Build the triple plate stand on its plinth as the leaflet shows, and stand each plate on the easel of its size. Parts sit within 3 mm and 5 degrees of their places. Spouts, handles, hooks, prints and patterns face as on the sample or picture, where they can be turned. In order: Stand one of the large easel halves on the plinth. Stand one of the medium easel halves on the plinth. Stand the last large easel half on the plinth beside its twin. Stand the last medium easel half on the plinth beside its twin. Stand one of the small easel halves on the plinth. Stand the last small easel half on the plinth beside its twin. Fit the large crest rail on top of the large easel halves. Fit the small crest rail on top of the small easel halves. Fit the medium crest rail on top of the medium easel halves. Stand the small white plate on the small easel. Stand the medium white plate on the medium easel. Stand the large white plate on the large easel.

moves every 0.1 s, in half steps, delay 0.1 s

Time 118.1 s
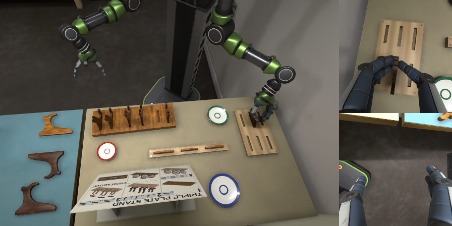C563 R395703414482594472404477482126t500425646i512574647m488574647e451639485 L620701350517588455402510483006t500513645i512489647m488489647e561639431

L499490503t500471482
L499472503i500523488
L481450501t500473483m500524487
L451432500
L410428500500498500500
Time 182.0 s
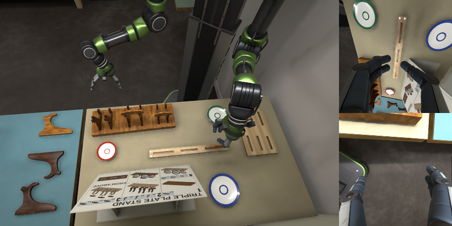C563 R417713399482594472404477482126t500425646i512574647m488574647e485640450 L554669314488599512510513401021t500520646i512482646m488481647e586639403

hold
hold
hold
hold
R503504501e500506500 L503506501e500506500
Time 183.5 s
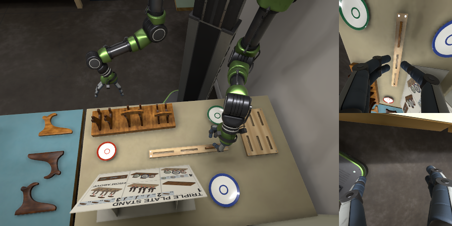C563 R417732400482594472404477482126t500425646i512574647m488574647e485655450 L554687315488599511510513401021t500520646i512482646m488481647e587655403

R500556500e500556500 L501556502e500556500
R500556500e500556500 L501554502e500556500
R500554500e500556500 L503554501e499556498
R501550502e500556500 L503552501e499556498
R503542501e503556501 L503544501e498556494
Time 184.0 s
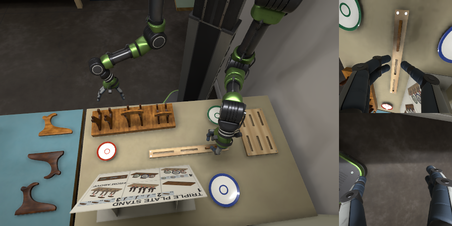C563 R417743400482594472404477482126t500425646i512574647m488574647e485666450 L553698315488599511510513401021t500520646i512482646m488481647e587666403

R503530501e503544501 L501530502e498544494
hold
hold
R501500502
hold
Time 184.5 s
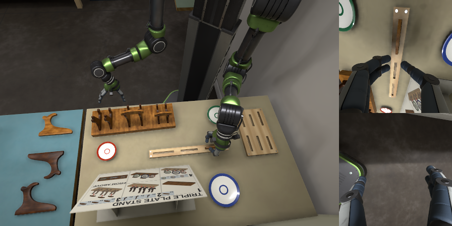C563 R417748400482594472404477482126t500425646i512574647m488574647e486674450 L553703315488599511510513401021t500520646i512482646m488481647e586674403

hold
L519510504499500503500
L535524508500500504500
L556546511498500507500
L563564513497502508500
L549570511
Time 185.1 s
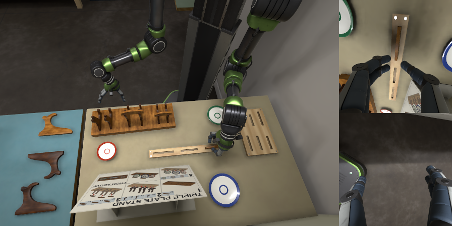C563 R417748400482594472404477482126t500425646i512574647m488574647e486674450 L559707316486598511510513401021t500520646i512482646m488481647e587673406

L529564508
L510542505
L503522503500500500500
hold
hold
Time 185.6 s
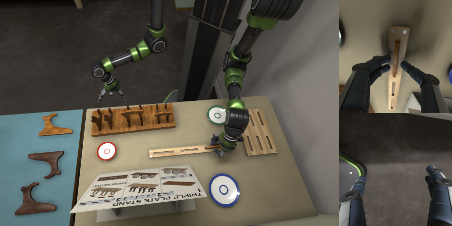C563 R417748400482594472404477482126t500425646i512574647m488574647e485674450 L563717317484598510509512401021t500520646i512482646m488481647e587672413

hold
L501502502t500495500i500504500m500504500
L501504502498498501500m500505500
L501506502t500495500i500504500m500505500
Lt500495500i500505500m500505500
Lt500495500m500505500
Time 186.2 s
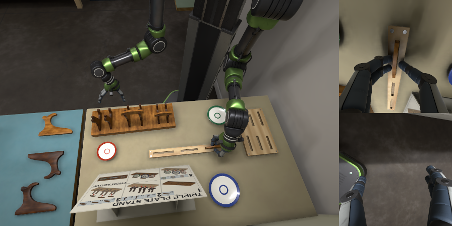C563 R417748400482594472404477482126t500425646i512574647m488574647e485674450 L563717317484598509510511401012t500515645i512485646m488486647e587672413

Lt500495500i500505500m500505500
Lt500495500i500505500m500505500
Lt500499500i500501500m500501500
Lt500489494i500508496m500509496
L501500504t500478487i500517491m500518491
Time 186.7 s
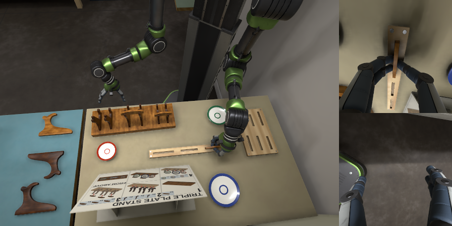C563 R417748400482594472404477482126t500425646i512574647m488574647e485674450 L563717317484598509510511401005t500511646i512489647m488489647e587672413

L501484504t500470480i500524487m500525486
L495464504t500472482
L471442507t500473483
L438428511
L401422516
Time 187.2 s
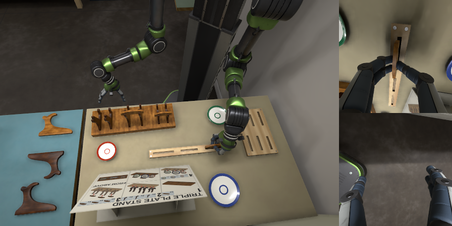C563 R417748400482594472404477482126t500425646i512574647m488574647e485674450 L561712318484598509510511401001t500508644i512490646m488490646e587672413

L376424522
L362430527
L356436527
L354438528503498501500
L352440526
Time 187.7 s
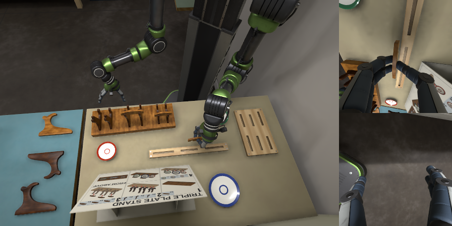C563 R417748400482594472404477482126t500425646i512574647m488574647e485674450 L536698322484598509510511401001t500508644i512490646m488490646e588674402

L350442527
L350444527
L350446527
L351446529t500474484
L351448529
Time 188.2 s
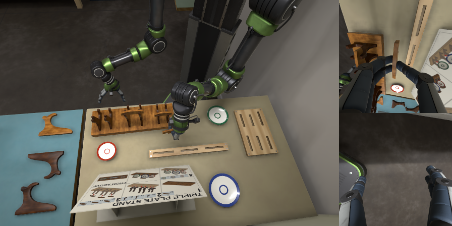C563 R417748400482594472404477482126t500425646i512574647m488574647e486674450 L506687326484598510511512401001t500508644i512490646m488490646e574673387

L351448529
L350450527501498502500
L350450527
L348454528
L348458528
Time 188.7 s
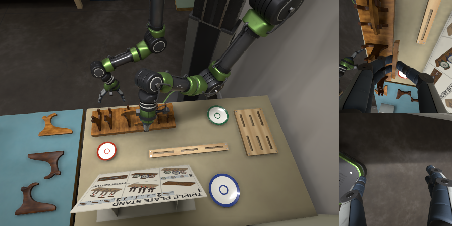C563 R417748400482594472404477482126t500425646i512574647m488574647e486674450 L475677332484598510511512401001t500508644i512490646m488490646e550666378

L348462528498500501500
L348466528
L345476527
L348490528501498502500
L362516525
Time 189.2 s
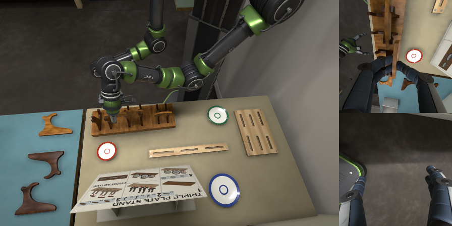C563 R417748400482594472404477482126t500425646i512574647m488574647e486674450 L444671337484598509512511401001t500508644i512490646m488490646e527652375

L386540522
L426554513
L462552508
L488538502t500475485i500524487m500525486
hold
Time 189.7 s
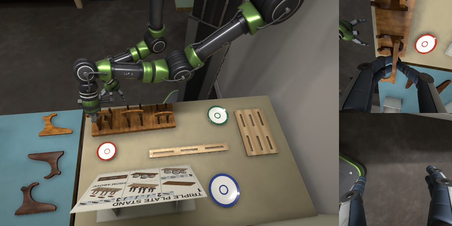C563 R416748400482594472404477482126t500425646i512574647m488574647e486674450 L425679340484598510512512401001t500508644i512490646m488490646e513639375

hold
hold
hold
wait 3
L506496500
hold
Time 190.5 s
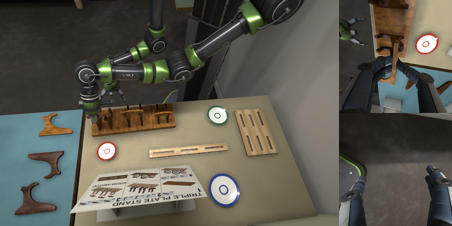C563 R417748400482594472404477482126t500425646i512574647m488574647e486674450 L425681340483598510512512401001t500508644i512490646m488490646e514640375

hold
hold
hold
L504500499503502501500
L503504497503504503500
hold
